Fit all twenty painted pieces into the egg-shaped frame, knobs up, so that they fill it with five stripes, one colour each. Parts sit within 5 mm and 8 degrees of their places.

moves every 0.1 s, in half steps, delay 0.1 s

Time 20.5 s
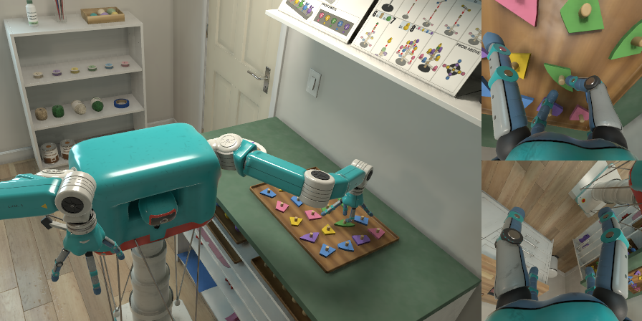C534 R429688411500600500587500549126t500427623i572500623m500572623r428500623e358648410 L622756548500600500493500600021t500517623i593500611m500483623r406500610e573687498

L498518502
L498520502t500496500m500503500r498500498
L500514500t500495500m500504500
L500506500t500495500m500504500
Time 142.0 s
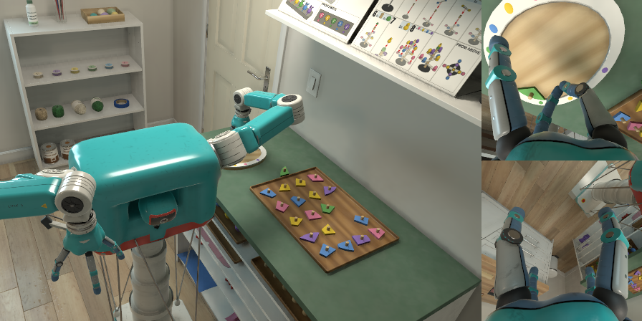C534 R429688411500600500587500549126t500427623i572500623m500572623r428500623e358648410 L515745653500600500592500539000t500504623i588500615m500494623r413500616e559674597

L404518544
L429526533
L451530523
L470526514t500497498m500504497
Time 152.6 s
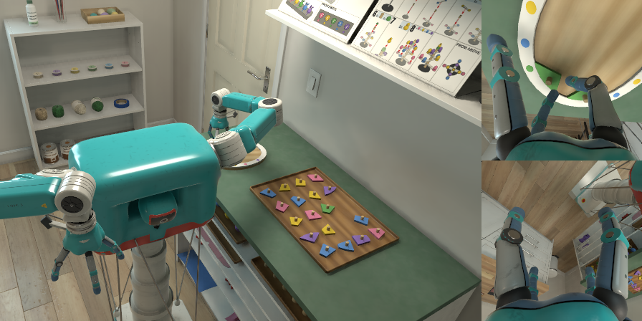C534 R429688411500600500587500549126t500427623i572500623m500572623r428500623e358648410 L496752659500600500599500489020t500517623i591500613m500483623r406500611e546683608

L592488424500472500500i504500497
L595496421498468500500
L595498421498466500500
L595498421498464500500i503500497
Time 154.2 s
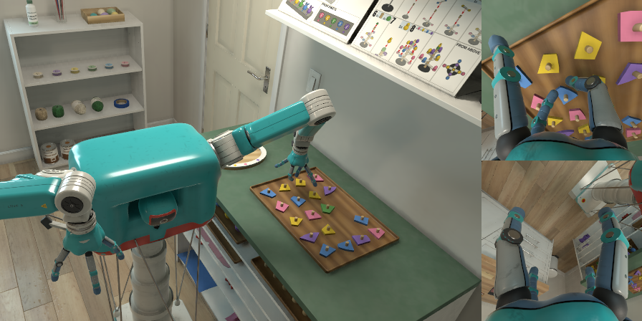C534 R429688411500600500587500549126t500427623i572500623m500572623r428500623e358648410 L576749594499600500561500579021t500517623i590500614m500483623r404500609e572643542

L595502421498468498500
L586508427498474498500i503500497
L574514440500480498500i503500497
L557520455500486500500i503500497
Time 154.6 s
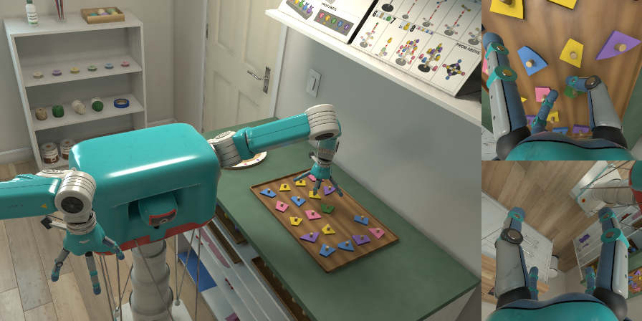C534 R429689411500600500587500549126t500427623i572500623m500572623r428500623e358648410 L599750576500600500539500592021t500517623i593500611m500483623r404500609e574648528

L539522470498490500500i502500498
L523520482
L511514492500498498500
L504508499i504500496
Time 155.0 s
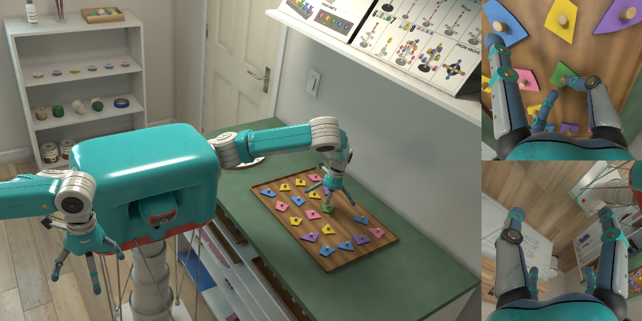C534 R429689411500600500587500549126t500427623i572500623m500572623r428500623e358648410 L608754569499600500532501595021t500517623i592500612m500483623r404500609e576655523

hold
L500500502
hold
hold
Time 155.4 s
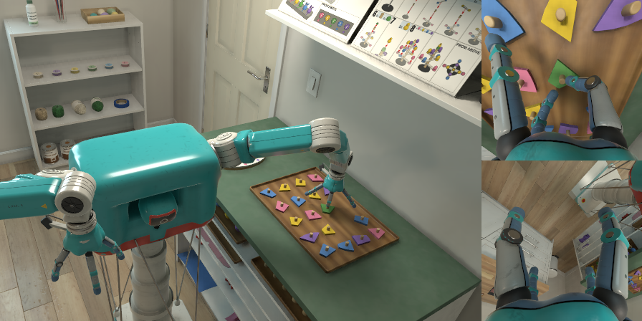C534 R429688411500600500587500549126t500427623i572500623m500572623r428500623e358648410 L609756568500600500531500595021t500517623i592500612m500483623r404500609e576656523

hold
L499504504
L499512504
L499518504
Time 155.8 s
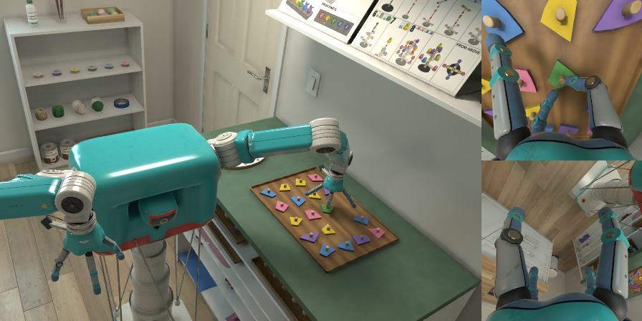C534 R429688411500600500587500549126t500427623i572500623m500572623r428500623e358648410 L609757568500600500531500595021t500517623i592500612m500483623r404500609e577656524

L498520502t500496500m500504500
L498514502m500505500
L500506500t500496500
L500500500t500496500m500505500
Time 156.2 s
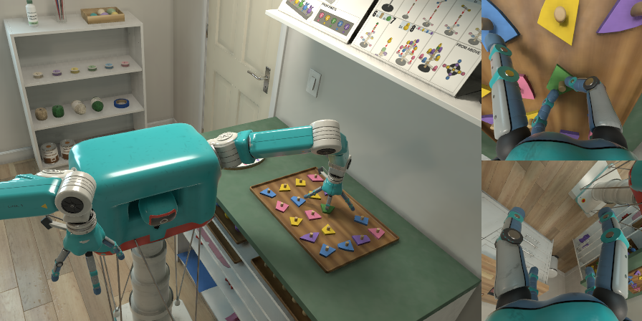C534 R429688411500600500587500549126t500427623i572500623m500572623r428500623e358648410 L609761568500600500532500595018t500515623i592500612m500484623r404500609e578658525

Lt500496500m500505500
Lt500496500m500505500
Lt500499499m500503498
Lt500494496i503500498m500510494r502500502
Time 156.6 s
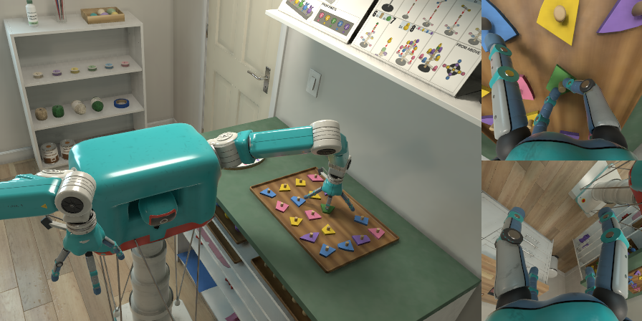C534 R429688411500600500587500549126t500427623i572500623m500572623r428500623e358648410 L609761568500600500531500595009t500511624i592500612m500489624r404500609e578658525

Lt500490493i499500500m500516489r504500503
Lt500488493i497500503m500517489r505500504
L498492502i495500504r505500504
L498486502i495500504m500516491r505500504
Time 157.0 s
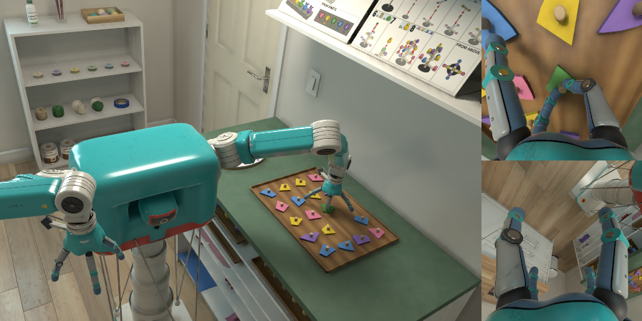C534 R429688411500600500587500549126t500427623i572500623m500572623r428500623e358648410 L609761568500600500531500595006t500510622i591500613m500491622r408500612e578658525

L496474503i494500504r505500504
L491464508500502500500r506500504
L477454518500504500500i496500503r506500504
L459448530500508500500i495500503r506500503
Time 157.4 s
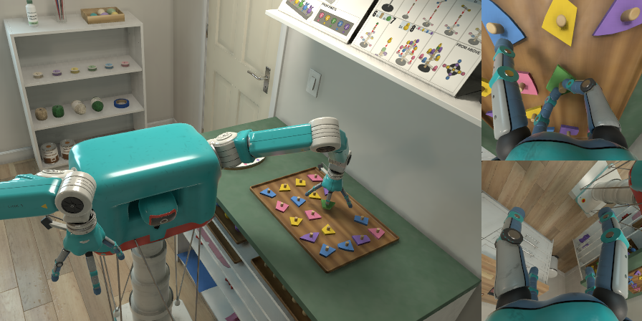C534 R429689411500600500587500549126t500427623i572500623m500572623r428500623e358648410 L608755570500600500532500595006t500510622i585500617m500490622r414500616e576655524

L435450546500514500500r506500503
L416460562500520502500i499500501r506500503
L404478573500524502500i499500500r505500503
L396492576500528500500
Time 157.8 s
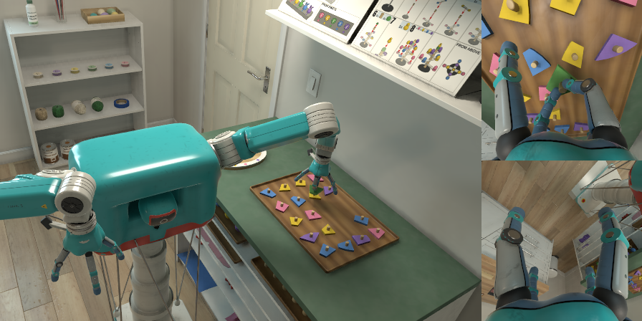C534 R429689411500600500587500549126t500427623i572500623m500572623r428500623e358648410 L595747578500600500541500591006t500510622i581500620m500491622r420500619e572646529

L394496576500532500500i500500499r504500502
L392496577500536502500i498500501
L392498577500538502500i496500502
L394498578500538502500
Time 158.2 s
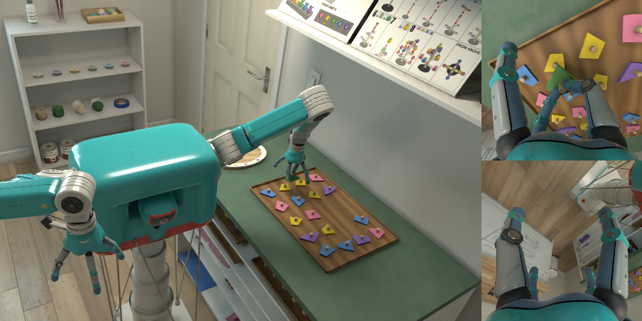C534 R429688411500600500587500549126t500427623i572500623m500572623r428500623e358648410 L573746594500600500561500579006t500510622i581500619m500491622r424500622e570640544

L394498578500538502500
L394498576500540502500
L392498577500540500500
L394498578500540500500
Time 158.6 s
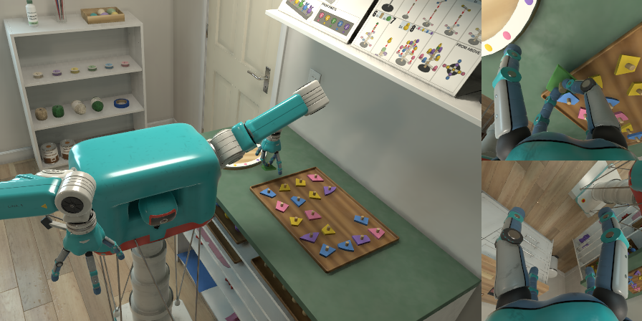C534 R429688411500600500587500549126t500427623i572500623m500572623r428500623e358648410 L547746613500600500583500556006t500510622i577500621m500491622r425500622e569643561

L394498578500538502500
L394498576500536502500
L394496576502536500500
L394498578502534500500
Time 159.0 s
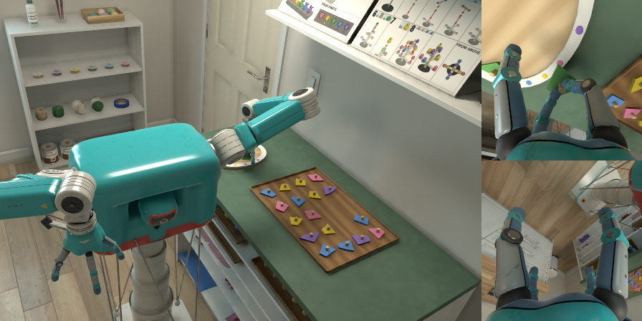C534 R429688411500600500587500549126t500427623i572500623m500572623r428500623e358648410 L524746629500600499595500532006t500510622i577500622m500491622r425500622e568658579

L392502579500532502500
L396508576500528502500
L410518563500522500500
L428528550500516500500
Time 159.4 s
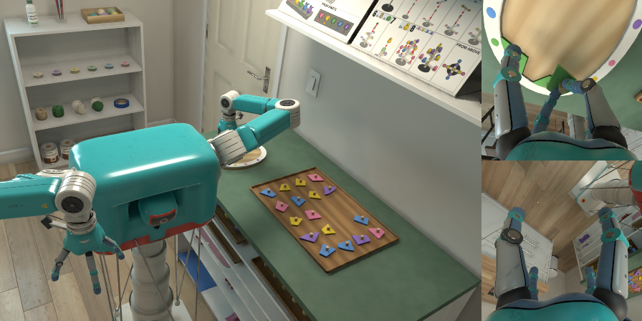C534 R429688411500600500587500549126t500427623i572500623m500572623r428500623e358648410 L501748646499600500599501510006t500510622i577500622m500491622r425500622e559679598

L452532535502510500500
L471532522
L486524511
L494514503
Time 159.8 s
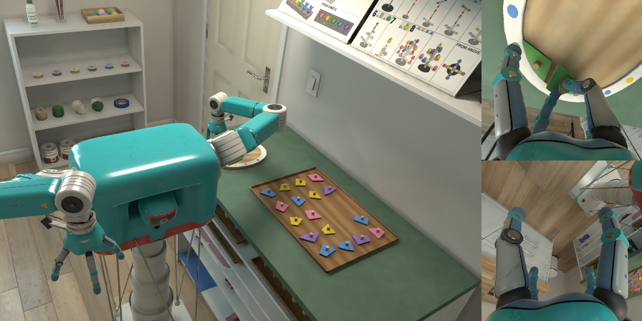C534 R429688411500600500587500549126t500427623i572500623m500572623r428500623e358648410 L492755652500600500600500504006t500510622i577500622m500491622r425500622e548689606

L498506500500500500500
L500502500
hold
hold
hold
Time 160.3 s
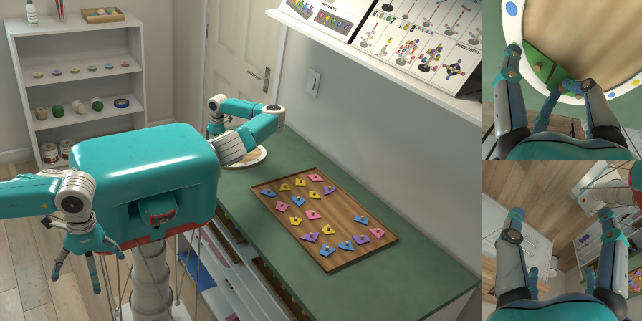C534 R429688411500600500587500549126t500427623i572500623m500572623r428500623e358648410 L492756652500600500600500504006t500510622i577500622m500491622r425500622e547690607

L500504502500496500500
L501510504500494500500
L498512502500496500500
L498512500500498500500
L494510499
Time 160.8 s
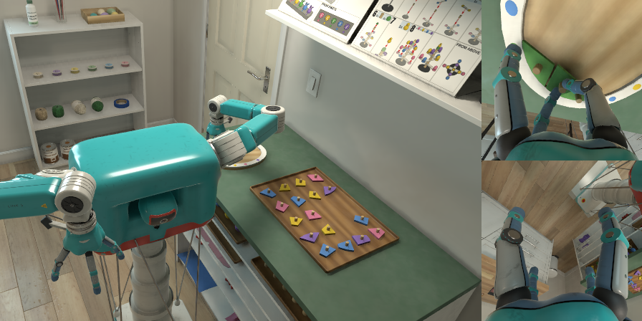C534 R429688411500600500587500549126t500427623i572500623m500572623r428500623e358648410 L492758653500600500600500507006t500510622i577500622m500491622r425500622e547691607

L490506500
hold
L496500501
L498502500
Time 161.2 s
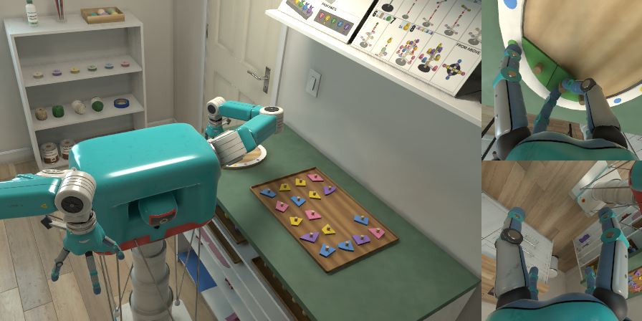C534 R429688411500600500587500549126t500427623i572500623m500572623r428500623e358648410 L490760653500600500600500507006t500510622i577500622m500491622r425500622e545692608

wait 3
Lt500494497m500508496
Lt500499500m500501500
Lt500502500m500499500
Lt500503500m500497500
hold
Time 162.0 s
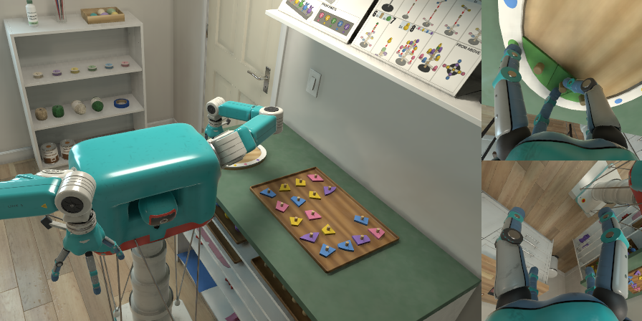C534 R429688411500600500587500549126t500427623i572500623m500572623r428500623e358648410 L490760653500600500600500507010t500512623i577500622m500489623r425500622e545693608

L500500500
hold
Li507500496m500498500r492500496
L504490499t500503500i512500493m500496500r488500494
L508474497m500496500r486500492
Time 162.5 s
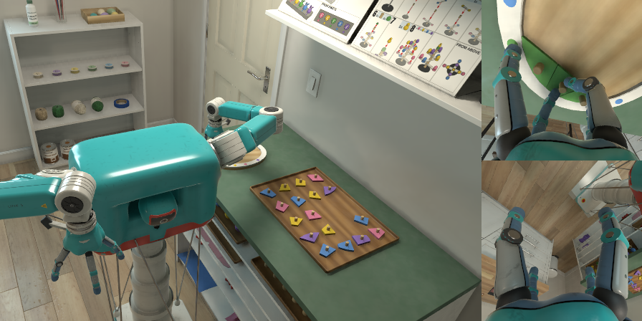C534 R429688411500600500587500549126t500427623i572500623m500572623r428500623e358648410 L490761653500600500600500507013t500514623i577500621m500487623r424500621e545693608

L520460488500498500500i511500493r489500493
L538454477500494500500i510500493r491500493
L562458462500488500500r492500494
L582466448500484500500i504500496
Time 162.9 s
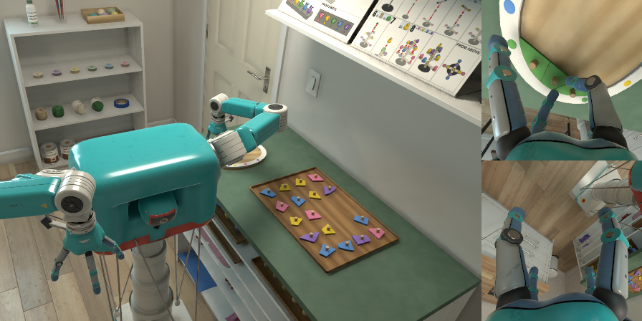C534 R429688411500600500587500549126t500427623i572500623m500572623r428500623e358648410 L495754650500600500600500509020t500517623i592500613m500484623r410500613e550687605

L596478436500480500500i502500498
L604490426498476500500i503500497r499500499
L605496420498474500500i502500498
L602498416500472500500
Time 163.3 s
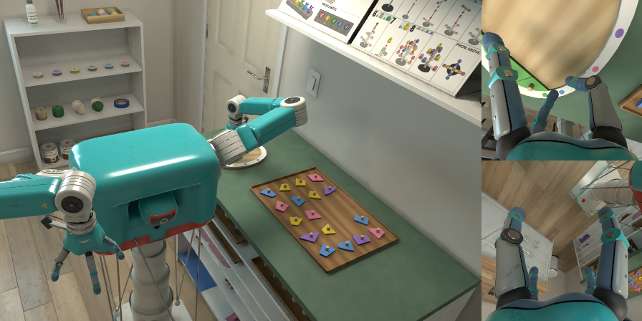C534 R429688411500600500587500549126t500427623i572500623m500572623r428500623e358648410 L515749637500600500597500523020t500517623i593500611m500483623r404500609e565671590

L598498413500470498500
L595498409498470498500i502500498
L592498406498468500500i502500498
L590498402500468500500
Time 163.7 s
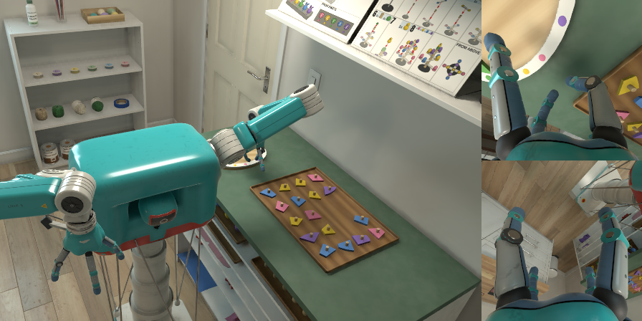C534 R429688411500600500587500549126t500427623i572500623m500572623r428500623e358648410 L536749618500600500590500544020t500517623i592500612m500483623r404500609e569650572

L585498399500466500500i504500496
L580498396500466498500
L576498392500466498500
L571498391498466500500
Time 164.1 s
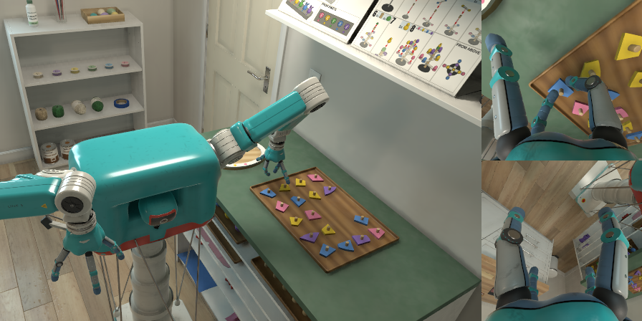C534 R429688411500600500587500549126t500427623i572500623m500572623r428500623e358648410 L555749596500600500577500564020t500517623i592500612m500483623r404500609e567637554

L569498388498468500500
L564498384500468498500
L559498381500468498500
L555498380498470498500
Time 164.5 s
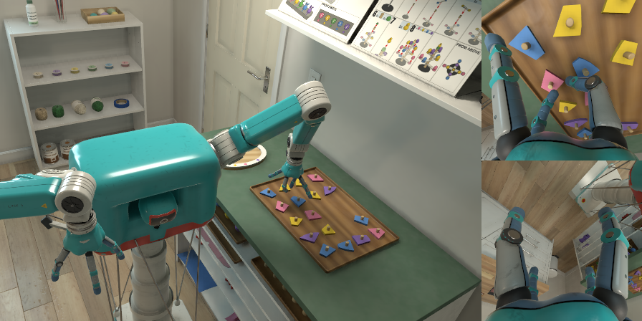C534 R429688411500600500587500549126t500427623i572500623m500572623r428500623e358648410 L570749572500600501559500581020t500517623i592500612m500483623r404500609e564634534

L551500379498472498500
L547502378498474498500
L537506383498478500500
L529514401498482500500
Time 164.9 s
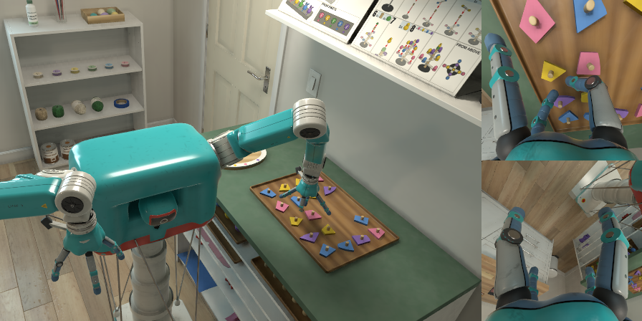C534 R429688411500600500587500549126t500427623i572500623m500572623r428500623e358648410 L581749546500600500542500591020t500517623i592500612m500483623r404500609e559637509

L521520425500486500500
L515522448500492498500
L508520468498496498500
L504514487
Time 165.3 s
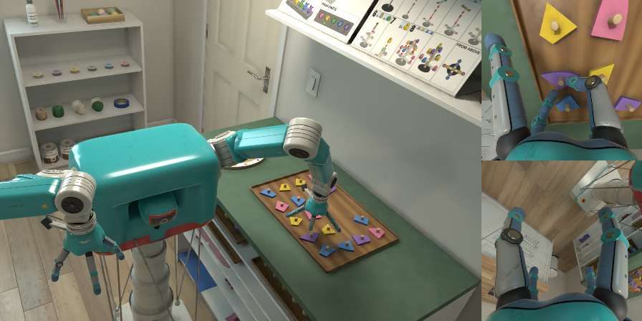C534 R429689411500600500587500549126t500427623i572500623m500572623r428500623e358648410 L586753528500600501532499595020t500517623i592500612m500483623r404500609e554643496

L502508498
L500504500
hold
hold
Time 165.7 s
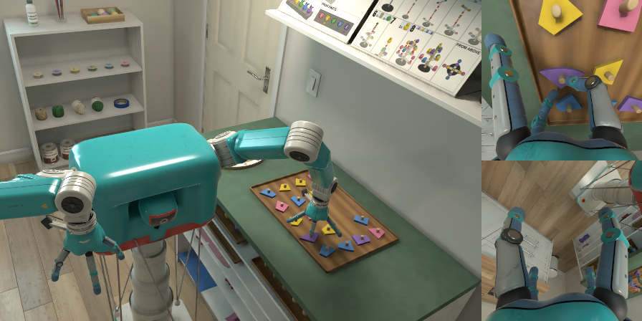C534 R429688411500600500587500549126t500427623i572500623m500572623r428500623e358648410 L587756526500600500531500595020t500517623i592500612m500483623r404500609e555645495

hold
L499504504
L499512506
L499518504
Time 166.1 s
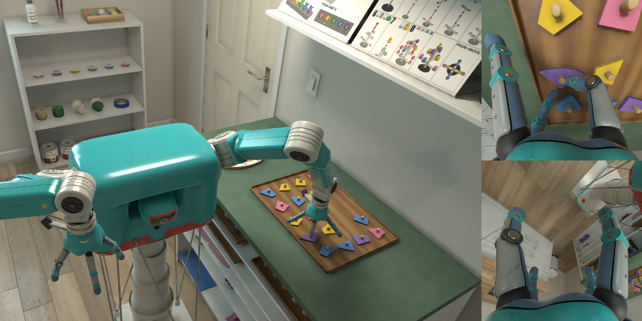C534 R429688411500600500587500549126t500427623i572500623m500572623r428500623e358648410 L587757526500600500532500595020t500517623i592500612m500483623r404500609e556645495

L500520502t500497500m500503500e511520494
L498514500t500496500m500504500e506522487
L498506500e499518486
Lt500496500m500504500e499510492
